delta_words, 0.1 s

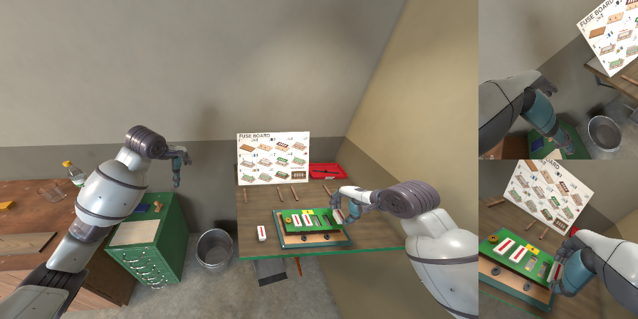R 403 550 374, 0 100 -2, -5 2 100, 48, tips 22 23 153, 34 92 154, 9 92 154. L -251 473 530, 0 100 0, -8 0 -100, 119, tips 21 13 152, 30 -130 154, 6 -130 154. Base. Camera 683, 0 61 80, 100 0 0

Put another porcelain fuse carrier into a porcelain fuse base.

R left 43 down 7 away 9 tipaway 0 close 15t504536490i498482496m499483495 L up 1 tipaway 0 B500500500
